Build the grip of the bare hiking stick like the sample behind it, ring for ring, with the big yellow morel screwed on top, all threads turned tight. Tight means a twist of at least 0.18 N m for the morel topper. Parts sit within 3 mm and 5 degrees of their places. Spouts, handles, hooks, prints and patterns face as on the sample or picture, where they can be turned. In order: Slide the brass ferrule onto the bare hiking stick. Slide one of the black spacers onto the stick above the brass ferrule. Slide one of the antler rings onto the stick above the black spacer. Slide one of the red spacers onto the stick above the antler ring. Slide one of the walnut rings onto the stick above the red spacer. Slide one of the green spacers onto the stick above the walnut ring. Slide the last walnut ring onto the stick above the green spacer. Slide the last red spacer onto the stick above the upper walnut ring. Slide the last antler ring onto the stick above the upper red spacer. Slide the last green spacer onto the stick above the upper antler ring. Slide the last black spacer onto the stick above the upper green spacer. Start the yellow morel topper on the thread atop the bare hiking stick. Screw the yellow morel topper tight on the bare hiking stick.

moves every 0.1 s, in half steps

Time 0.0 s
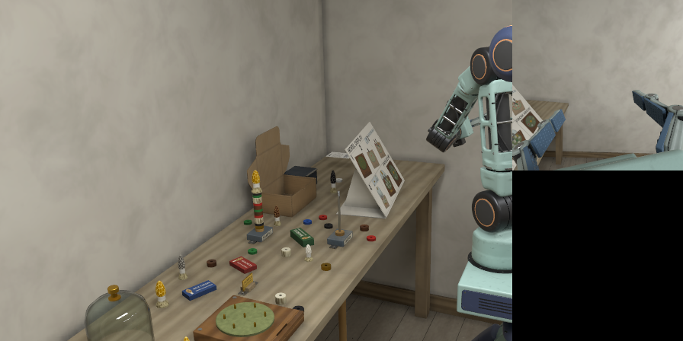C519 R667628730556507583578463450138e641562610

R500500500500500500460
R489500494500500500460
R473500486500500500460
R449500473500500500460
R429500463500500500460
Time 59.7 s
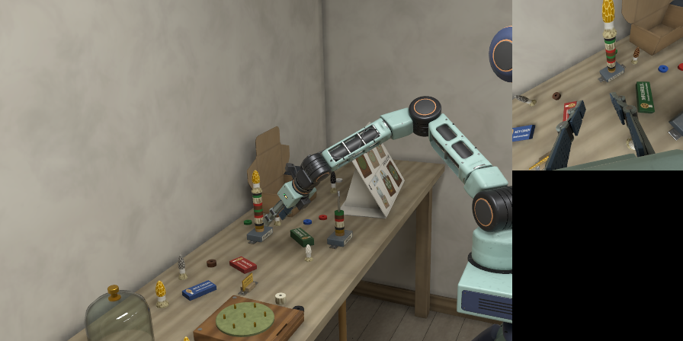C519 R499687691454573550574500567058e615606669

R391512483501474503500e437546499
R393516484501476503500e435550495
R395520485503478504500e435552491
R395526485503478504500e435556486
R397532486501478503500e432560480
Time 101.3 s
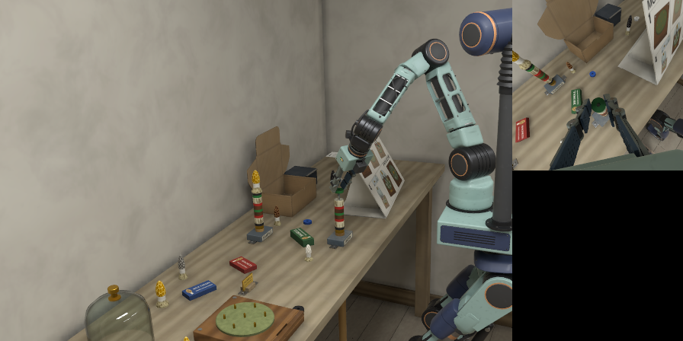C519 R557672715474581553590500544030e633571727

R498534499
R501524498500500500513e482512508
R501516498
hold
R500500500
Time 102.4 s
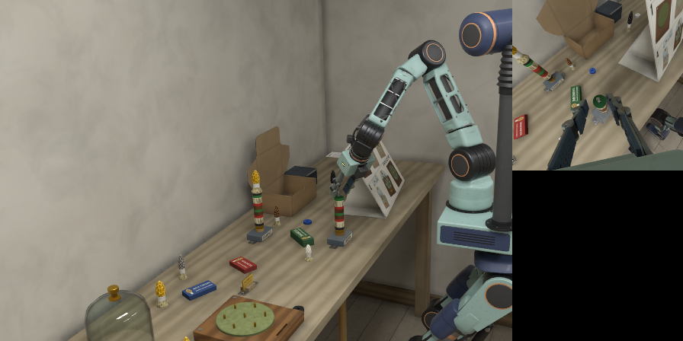C519 R557673711473581553589500545046e631572726

R492452432500482500500
R480462416499472502500e494496483
R470478408501466503500e478502486
R467490411501462503500
R465496414500460500500
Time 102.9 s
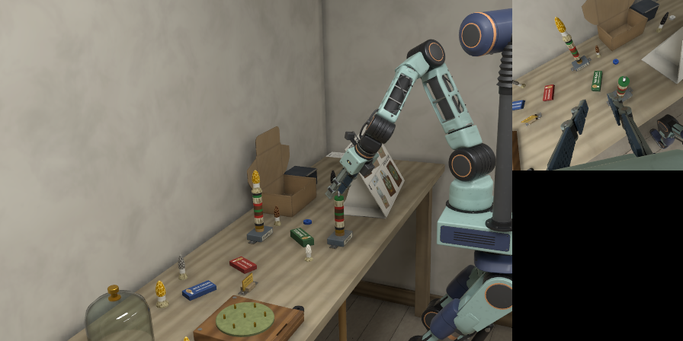C519 R551666688458580543572501569047e629571721

R464502423499460502500
R464506428499460502500e470514501
R468508430499462502500e468516505
R467508432499462502500e468516505
R467510432499460502500e469518506
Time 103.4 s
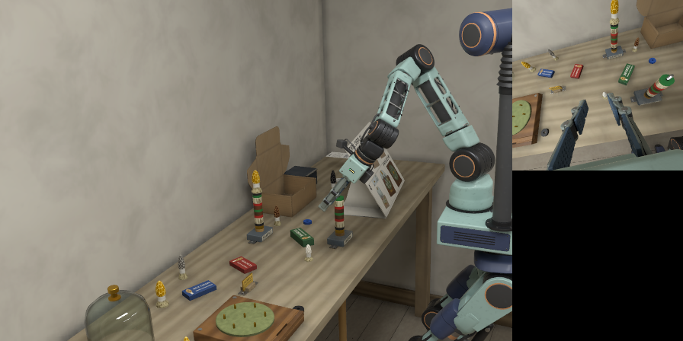C519 R542668669445580525543501590047e620574720

R468514434499460502500e468520508
R470516438499462502500e468522508
R471518436499460502500e466524509
R470520438498460504500e465526510
R472520439498462504500e463528509
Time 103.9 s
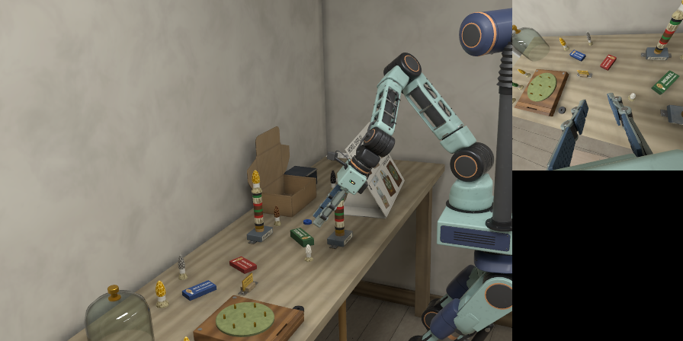C519 R534672653439579506511501599047e611581722

R472524439499462502500e461532508
R471526436499460502500e459536507
R472530439499460502500e459540507
R474532440499462502500e458542506
R475536438499462502500e455546503
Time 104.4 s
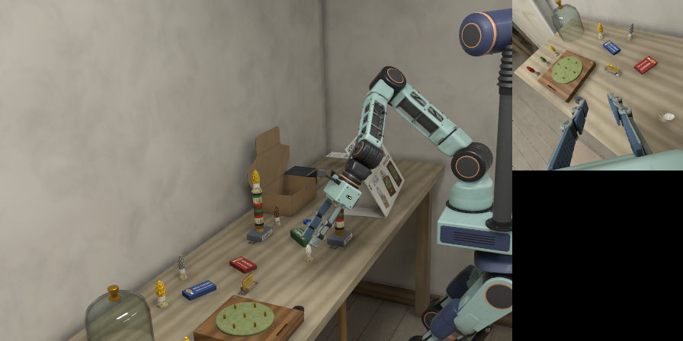C519 R526681634440578481471501596047e599591723

R474540440499462502500e454550500
R473546437499460502500e452556496
R474552435499460502500e452560492
R472560434499462502500e450564486
R472564434499464502500e452568480
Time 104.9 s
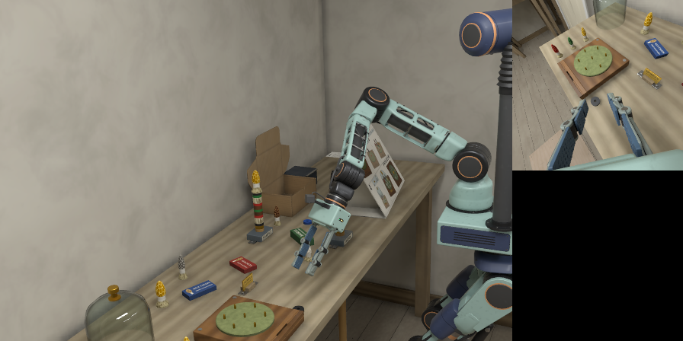C519 R518695617450577461439500579047e586606720

R475562445499468502500e457564479
R479554459499476502500e468554483
R487542474
R493528487
R497510496
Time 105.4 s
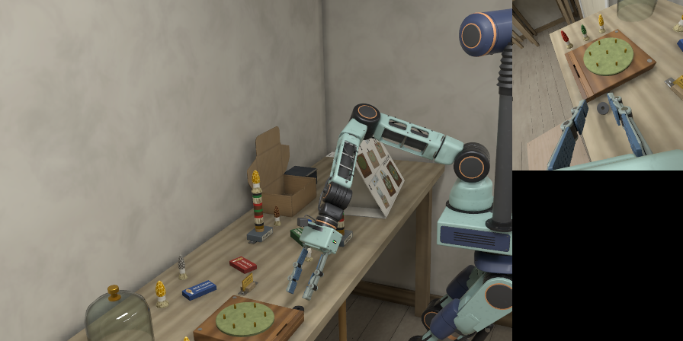C519 R514706608455577454428500570047e578618715

hold
hold
R500500500
R500502500
R499512502
R498526504
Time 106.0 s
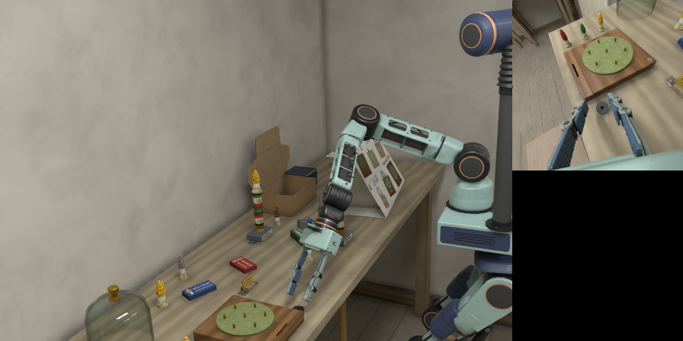C519 R514708609455577454429500570047e578619715

R496538503
R496540503499498502500e490530506
R497534501e490532506
R499524502e493522501
R500512500
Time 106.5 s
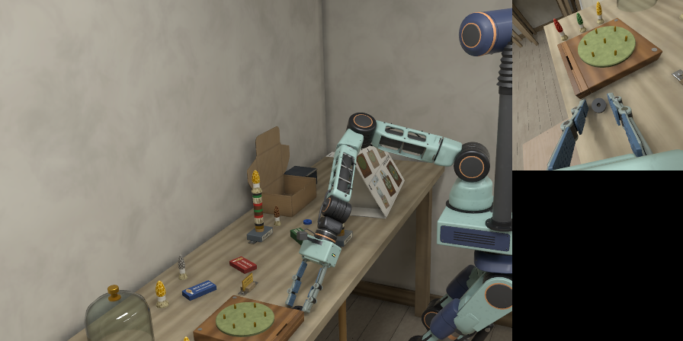C519 R513717609455576454428499569047e575625715

hold
hold
R500498500500500500473
hold
hold
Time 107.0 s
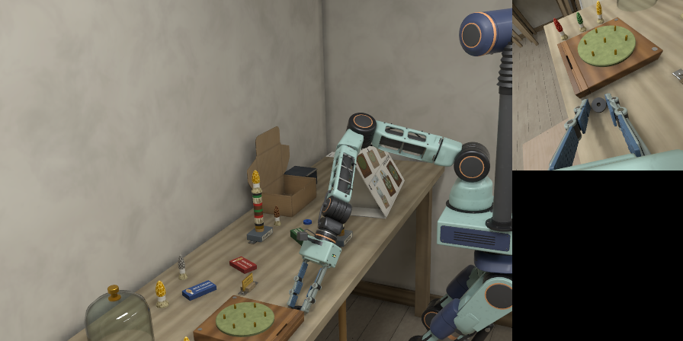C519 R514717609455576454428500569031e575626715

hold
hold
hold
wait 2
R501484503
R505466507500502500500
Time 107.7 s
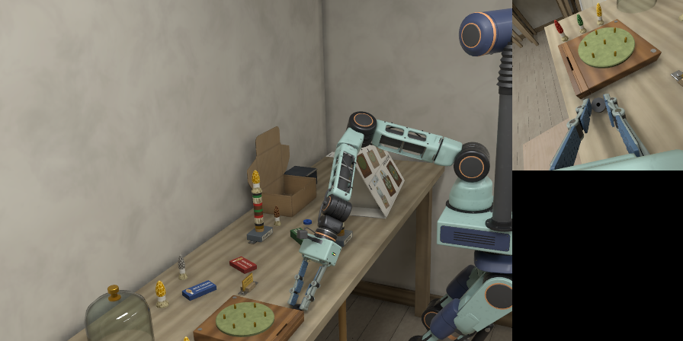C519 R514715610455576454428500569030e576625715

R513450518500504500500
R520442534500508500500
R530446553501514498500e536452543
R538454569501520498500e541454550
R542458578500524500500e547452551
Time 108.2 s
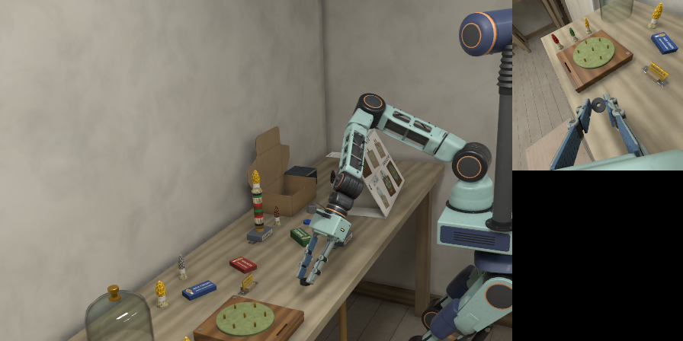C519 R521700623449576460438500578030e584612724

R543460579500526500500e552450547
R546458582501530498500e558448543
R543458583501530498500
R543458583501530498500
R544458581500530500500e570448530
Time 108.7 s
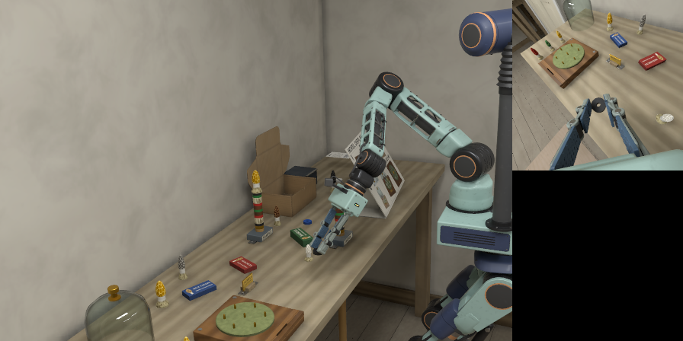C519 R533689645440576475461500592030e601597736

R544460581500530500500e573454529
R543460583501528498500e580454528
R541462575501524498500e581460526
R538464569501520498500e578470525
R528472552501514498500
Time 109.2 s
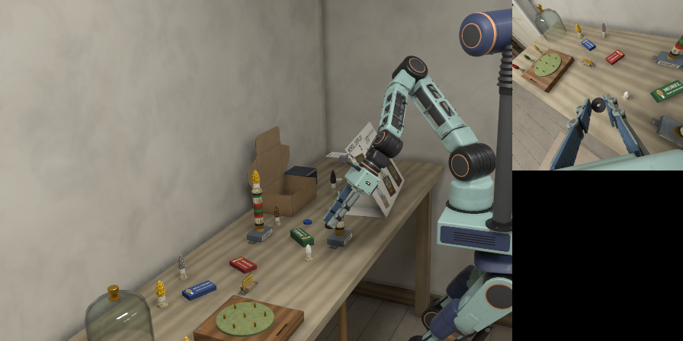C519 R545678665437576488482500598030e622587744

R518482537500508500500
R508492518500504500500
R503498506
hold
hold
hold
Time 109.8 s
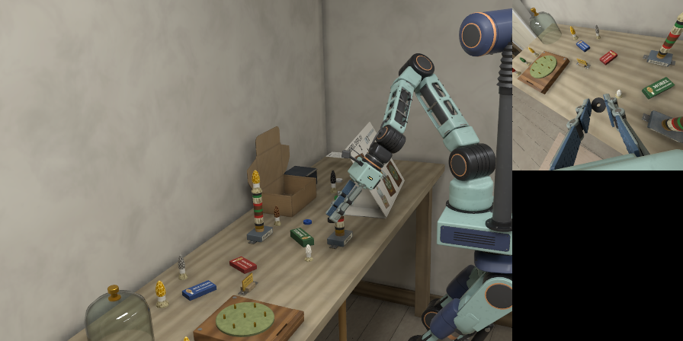C519 R547677669436577490484500599030e628585746

B500501500
B501504500
B501507500
R498500499 B502510500
B502512500
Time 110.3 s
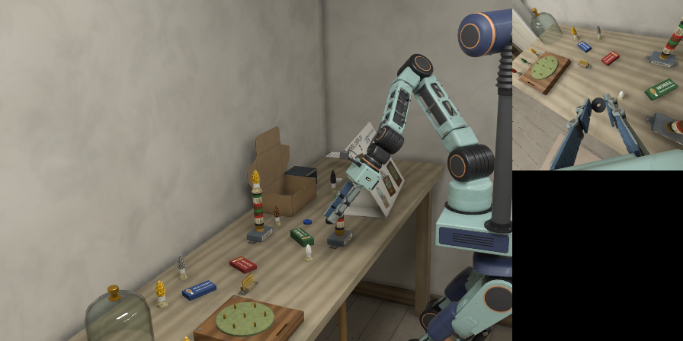C519 R544676666436577490484500599030e627585744

B502513500
B502515500
B503518500
B503520500
B503522500
